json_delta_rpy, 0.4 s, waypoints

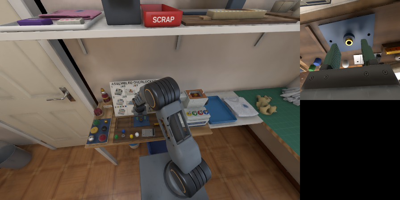R 473 163 70, 1 -1 -100, -3 -100 1, 49. Base. Camera 19 155 749, 68 -10 -73, -14 -99 0

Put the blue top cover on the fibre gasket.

{"arm": {"position": {"x": -0.6, "y": 3.2, "z": -42.2}, "rotation": {"roll": 0.6, "pitch": 0.4, "yaw": 0.5}}}
